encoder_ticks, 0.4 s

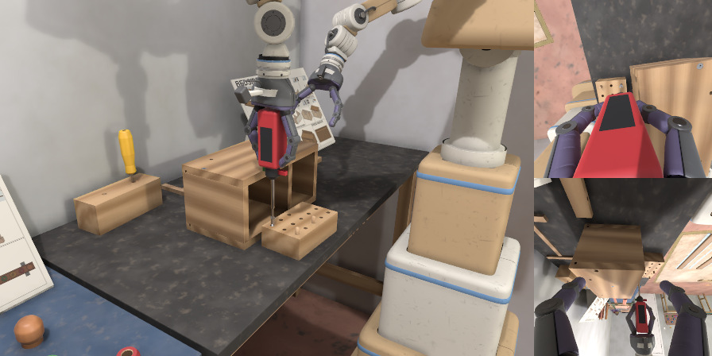R joints 70 14 -102 81 -33 2 -28, 378 47 199, 0 66 -75, -100 1 1, 109, tips 0 -63 146, 0 63 146. L joints 91 52 -122 117 -61 -15 -35, 301 344 190, 2 2 -100, 99 -10 2, 34, tips 0 23 144, 0 -28 145. Torso joints 675. Base. Camera -109 963 430, 52 -77 -36, -83 -56 0
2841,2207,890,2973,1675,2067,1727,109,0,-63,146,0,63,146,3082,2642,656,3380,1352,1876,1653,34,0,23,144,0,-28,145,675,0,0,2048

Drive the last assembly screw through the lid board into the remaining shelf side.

2841,2207,890,2973,1675,2067,1727,110,0,-63,146,0,62,147,3152,2665,682,3437,1283,1925,1696,20,0,-20,116,0,33,99,675,0,0,2048
